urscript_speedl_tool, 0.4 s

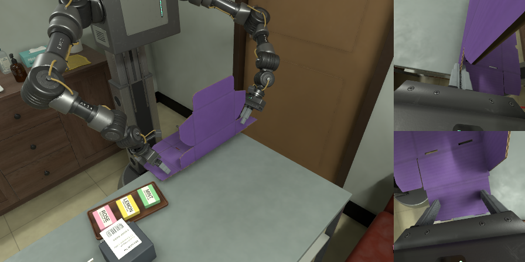R -189 808 835, 39 90 21, 66 -11 -74, 96. L 166 761 1052, -50 72 -49, -67 5 74, 2. Base. Camera 1609, -3 61 79, 100 5 0

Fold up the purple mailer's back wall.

speedl(in_tool([-0.001, 0.003, 0.005, 0.19, -0.01, 0.09]), a=5) # right
rq_move(33) # right
speedl(in_tool([-0.021, 0.038, 0.017, 0.52, 0.01, 0.53]), a=5) # left
rq_move(254) # left
set_base([0.000, 0.000, 0.000])
